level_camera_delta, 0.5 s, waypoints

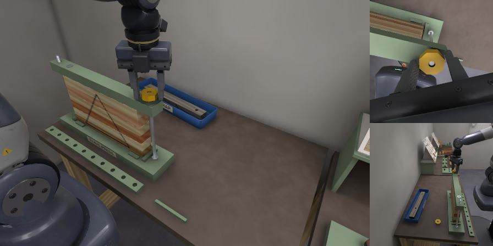R -81 298 484, 1 100 0, 100 -1 -7, 48. Base. Camera 1363, 1 62 78, 100 -2 0

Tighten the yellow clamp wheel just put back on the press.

R500500500500448500454 B500500500
